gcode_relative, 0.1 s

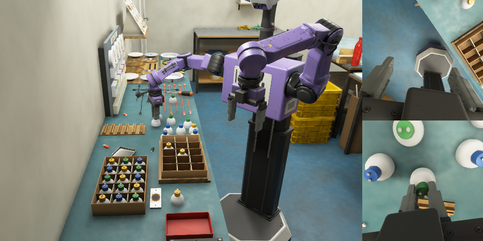R 343 -434 64, 0 0 -100, 36 93 0, 21. L 536 242 338, 0 0 -100, 0 -100 0, 94. Base. Camera 1312 730 778, -63 -64 -44, -71 70 1

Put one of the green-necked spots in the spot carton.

T1 G91 G1 X2.9 Y5.6 Z17.7 A0.0 B-0.1 C1.9 S16.7
